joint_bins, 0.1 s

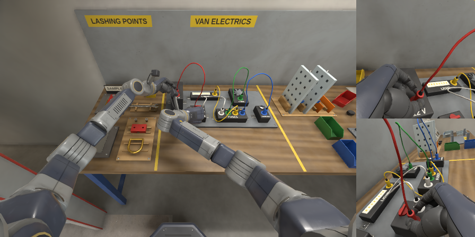R joints -6 48 -56 59 -24 -98 152, 640 -82 76, 76 -5 -65, 0 -100 8, 2, tips 19 36 124, 15 60 126, 6 45 63, -10 42 56, -22 42 51. L joints 17 61 -57 49 80 -37 21, 715 12 131, 5 -77 -64, -100 -1 -7, 1, tips 17 -38 124, 17 -62 126, 6 -45 63, -10 -43 56, -22 -42 51. Torso joints 554. Base. Head 0 49. Camera 107 1 613, 66 0 -75, 0 -100 0

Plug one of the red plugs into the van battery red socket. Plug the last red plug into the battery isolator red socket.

128 128 128 128 128 128 128 0 128 128 128 128 128 128 128 128 128 128 128 128 128 128 128 128 128 128 128 128 128 128 0 128 128 128 128 128 128 128 128 128 128 128 128 128 128 128 128 128 128 128 128 128
